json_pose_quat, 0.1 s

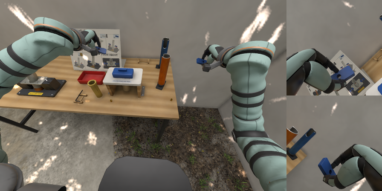R 558 -236 1090, 46 1 -89, 89 -1 46, 10, tips 13 23 104, 13 54 105, 5 38 52. L 566 242 1132, 47 1 -88, -88 0 -47, 11, tips 14 -22 105, 14 -53 105, 6 -38 53. Base. Head 5 45. Camera 144 2 1353, 61 6 -79, 8 -100 -1
{"right": {"position": [0.558, -0.236, 1.090], "rotation": [0.164, 0.689, 0.685, 0.170], "gripper": 0.010, "thumb": [0.013, 0.023, 0.104], "index": [0.013, 0.054, 0.105], "middle": [0.005, 0.038, 0.052]}, "left": {"position": [0.566, 0.242, 1.132], "rotation": [0.174, -0.686, 0.687, -0.166], "gripper": 0.011, "thumb": [0.014, -0.022, 0.105], "index": [0.014, -0.053, 0.105], "middle": [0.006, -0.038, 0.053]}, "base": [0.000, 0.000, 0.000], "head": [0.080, 0.780]}

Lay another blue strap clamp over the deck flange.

{"right": {"position": [0.558, -0.233, 1.091], "rotation": [0.165, 0.689, 0.685, 0.170], "gripper": 0.000, "thumb": [0.014, 0.039, 0.099], "index": [0.015, 0.040, 0.101]}, "left": {"position": [0.566, 0.245, 1.131], "rotation": [0.173, -0.686, 0.687, -0.168], "gripper": 0.000, "thumb": [0.016, -0.038, 0.100], "index": [0.016, -0.038, 0.100]}, "base": [0.000, 0.030, 0.000], "head": [0.078, 0.783]}
